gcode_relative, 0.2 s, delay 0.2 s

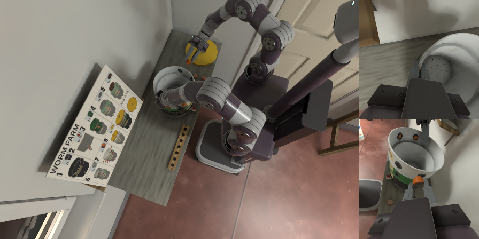R 421 -179 313, 29 78 -55, 86 4 50, 26. L 494 85 285, 46 -20 -86, -37 -93 2, 9. Base. Camera 225 455 1310, 12 -28 -95, -94 -35 -2

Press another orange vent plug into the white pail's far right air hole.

T1 G91 G1 X18.5 Y8.6 Z-20.7 A0.0 B0.0 C0.0 S0.0
T2 G91 G1 X0.0 Y0.0 Z0.0 A0.0 B0.0 C0.0 S0.0
